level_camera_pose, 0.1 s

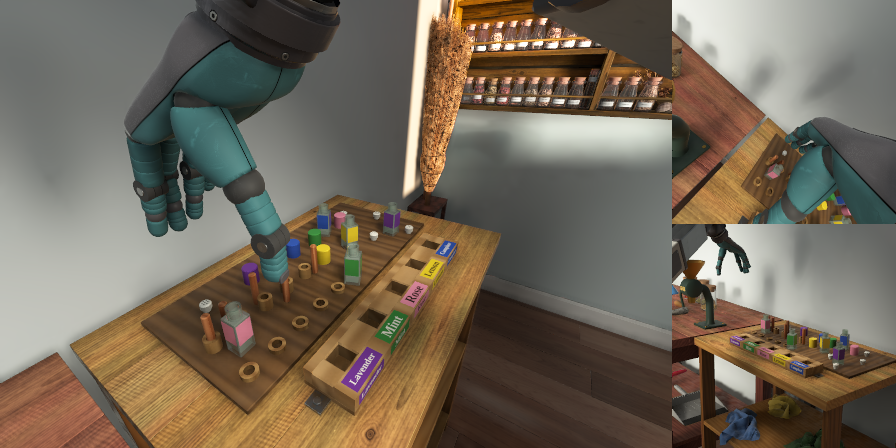R -90 107 188, 0 100 0, -85 0 52, 93, tips 15 -10 122, 21 103 119, 4 105 123, -13 105 119, -28 101 98. Camera 367, -1 46 89, 100 2 0
R477527297500600500415500552093t500500500i500500500m500500500r500500500l500500500

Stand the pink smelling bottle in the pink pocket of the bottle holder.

Ri498500500m500485501r500493502l500498501
